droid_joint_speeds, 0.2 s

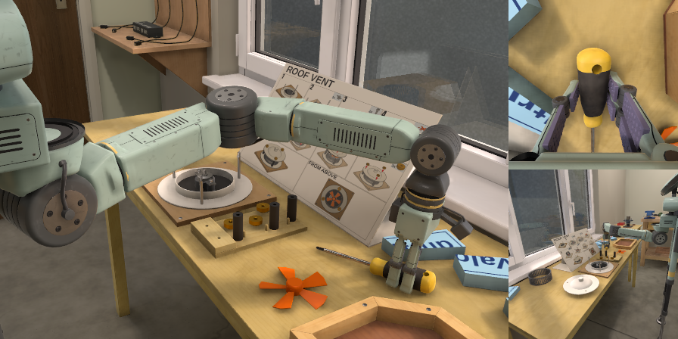R joints -17 99 94 78 81 93 6, 777 -210 20, -3 6 -100, -92 -40 0, 37. Torso joints 580. Base. Camera 135 -740 568, 47 78 -40, 86 -51 1

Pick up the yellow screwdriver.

[0.00, 0.12, -0.09, -0.04, -0.09, 0.12, 0.02, 0.80, 0.000, 0.000, 0.000, 0.00]
